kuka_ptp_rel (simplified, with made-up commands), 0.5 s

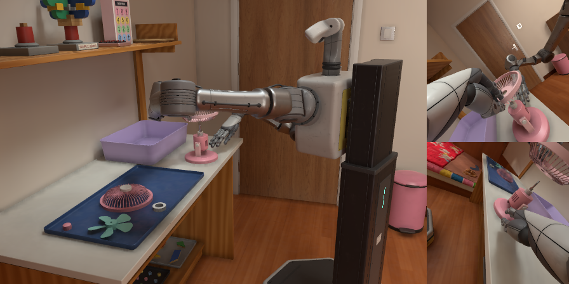R joints 39 24 -18 91 -114 92 136, 573 -54 25, 0 0 -100, 10 99 0, 39, tips 30 105 101, 29 155 104, 5 166 110, -19 157 105. L joints 71 88 -81 108 -14 36 96, 570 223 228, 14 -44 -89, -29 84 -46, 0, tips 17 -41 134, 26 -56 136, 7 -58 135, -11 -47 60. Torso joints 614. Base. Camera -539 1296 594, 64 -70 -30, -74 -67 -3

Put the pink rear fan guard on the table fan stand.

R: GRIP(39.6)
L: PTP_REL {A1 -0.07, A2 -1.72, A3 -0.39, A4 -0.45, A5 -0.22, A6 -0.92, A7 -0.02}
